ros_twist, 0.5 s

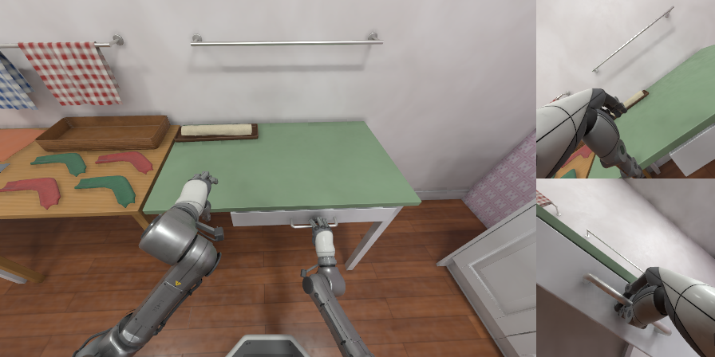R 580 -187 712, 93 4 -37, 37 1 93, 0, tips 19 50 132, 29 52 133, 6 51 132, -11 50 129. L 508 171 951, 47 0 -88, -88 0 -47, 96, tips 9 5 134, 25 -107 136, 7 -107 135, -12 -108 131. Base. Head 0 46. Camera 133 0 1429, 70 0 -72, 0 -100 0

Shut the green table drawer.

right_twist: {linear: {x: 0.023, y: 0.001, z: -0.002}, angular: {x: 0.00, y: 0.00, z: -0.01}}
right_gripper: {position: 0.000}
right_thumb: {thumb_x: 0.000, thumb_y: 0.000, thumb_z: 0.000}
right_index: {index_x: 0.000, index_y: 0.000, index_z: 0.000}
right_middle: {middle_x: 0.000, middle_y: 0.000, middle_z: 0.000}
right_ring: {ring_x: 0.000, ring_y: 0.000, ring_z: 0.000}
left_twist: {linear: {x: 0.000, y: 0.000, z: 0.000}, angular: {x: 0.00, y: 0.00, z: 0.00}}
left_gripper: {position: 0.096}
left_thumb: {thumb_x: 0.000, thumb_y: 0.000, thumb_z: 0.000}
left_index: {index_x: 0.000, index_y: 0.000, index_z: 0.000}
left_middle: {middle_x: 0.000, middle_y: 0.000, middle_z: 0.000}
left_ring: {ring_x: 0.000, ring_y: 0.000, ring_z: 0.000}
cmd_vel: {linear: {x: 0.000, y: 0.000}, angular: {z: 0.000}}
head: {pan: 0.00, tilt: 0.00}
